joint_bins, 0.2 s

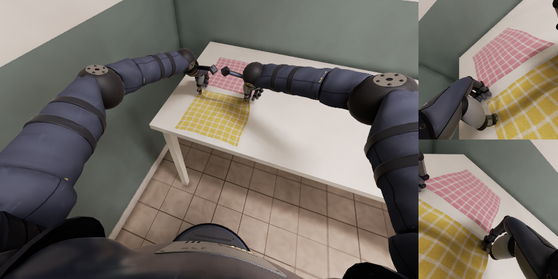R joints 88 11 -112 62 -122 57 -97, 714 -77 41, 3 -1 -100, 97 -24 3, 0, tips 16 41 124, 21 47 125, 8 49 126, -13 47 122, -28 49 109. L joints 82 15 -103 43 83 -39 22, 762 133 31, 0 -1 -100, -97 23 0, 40, tips 15 -19 125, 21 -74 126, 4 -74 126, -13 -75 122, -28 -77 109. Torso joints 656. Base. Head 8 56. Camera 121 10 555, 55 8 -83, 14 -99 0

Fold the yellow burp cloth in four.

128 128 128 128 128 128 128 0 128 128 128 128 128 128 128 128 128 128 128 128 128 128 128 126 127 129 126 128 129 127 107 128 128 128 128 128 128 128 128 128 128 128 128 128 128 128 128 128 128 128 128 128
